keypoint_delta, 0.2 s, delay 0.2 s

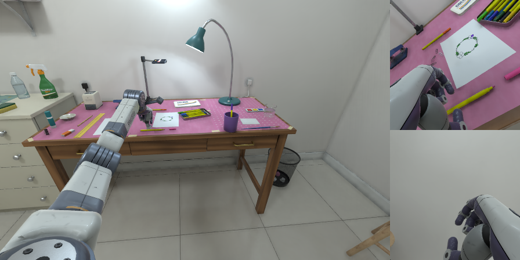R 618 256 22, 70 65 31, 59 -76 26, 12, tips 17 28 107, 18 66 108, 7 43 74, -10 40 66, -22 39 60. L -236 412 793, 6 100 3, 8 2 -100, 16, tips 17 -25 106, 17 -68 108, 6 -43 74, -10 -40 65, -21 -39 59. Base. Head 38 29. Camera 441, 0 48 88, 100 0 0

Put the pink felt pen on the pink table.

R499500500498502498503495501t500500500i500500499m500501499r500500500l500500500 L489459429495502550493484556t500500501i500500500m500500500r500500500l500500501 B500500500
